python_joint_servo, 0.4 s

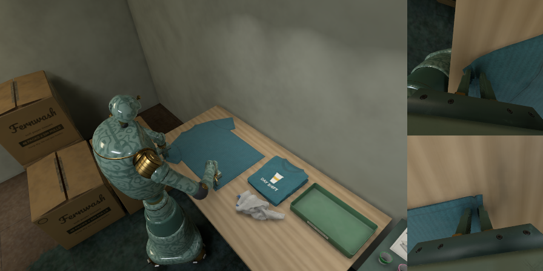R joints 36 26 -72 77 68 -84 -19, 388 -163 14, 0 0 -100, -100 -7 0, 18. L joints 3 55 -52 105 57 -74 -18, 232 316 14, -1 0 -100, 100 7 -1, 21. Torso joints 492. Base. Camera -46 -1101 1428, 31 68 -67, 84 -52 -14
right.servo_j([0.637, 0.461, -1.253, 1.344, 1.191, -1.463, -0.340])
right.gripper.move(0.018)
left.servo_j([0.051, 0.958, -0.903, 1.837, 0.993, -1.298, -0.321])
left.gripper.move(0.021)
torso.move(0.492)
base.move(0.000, 0.000, 0.000)

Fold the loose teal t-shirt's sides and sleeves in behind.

right.servo_j([0.634, 0.461, -1.253, 1.337, 1.196, -1.457, -0.350])
right.gripper.move(0.014)
left.servo_j([0.053, 0.950, -0.907, 1.826, 0.996, -1.303, -0.323])
left.gripper.move(0.016)
